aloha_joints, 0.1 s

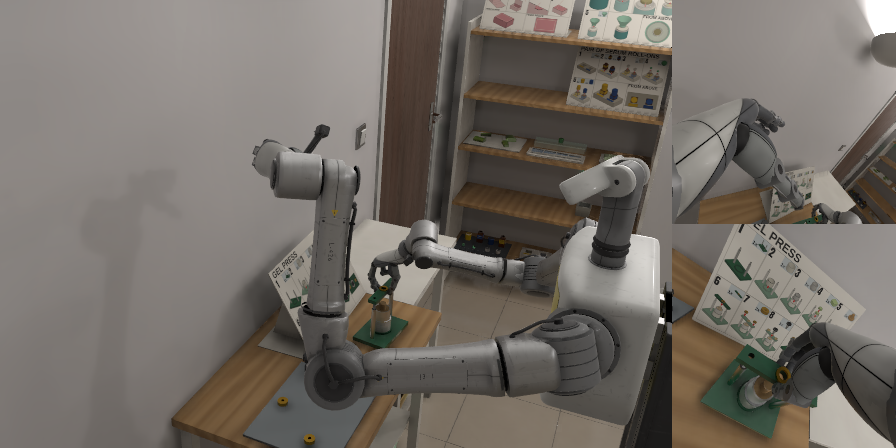R joints 15 46 -13 102 30 -71 31, 638 -460 161, 0 0 -100, 99 -14 0, 23, tips 15 31 134, 25 71 135, 7 71 135, -11 47 60. L joints 71 35 3 105 74 -87 73, 652 108 767, -4 -89 -45, -98 13 -15, 104, tips 9 10 133, 25 -112 135, 7 -113 135, -11 -113 131. Torso joints 856. Base. Camera 101 1242 1252, 34 -83 -44, -92 -39 3
[1.240, 0.615, 0.050, 1.833, 1.298, -1.524, 1.281, 1.00, 0.009, 0.010, 0.133, 0.025, -0.112, 0.135, 0.007, -0.113, 0.135, -0.011, -0.113, 0.131, 0.263, 0.801, -0.220, 1.784, 0.531, -1.238, 0.548, 0.22, 0.015, 0.031, 0.134, 0.025, 0.071, 0.135, 0.007, 0.071, 0.135, -0.011, 0.047, 0.060, 0.856, 0.000, 0.000, 0.000]

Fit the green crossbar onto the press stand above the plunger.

[1.240, 0.615, 0.050, 1.833, 1.298, -1.524, 1.281, 1.00, 0.009, 0.010, 0.133, 0.025, -0.112, 0.135, 0.007, -0.113, 0.135, -0.011, -0.113, 0.131, 0.263, 0.797, -0.219, 1.775, 0.533, -1.238, 0.552, 0.08, 0.014, 0.045, 0.130, 0.024, 0.062, 0.133, 0.007, 0.065, 0.133, -0.011, 0.046, 0.061, 0.856, 0.000, 0.000, 0.000]
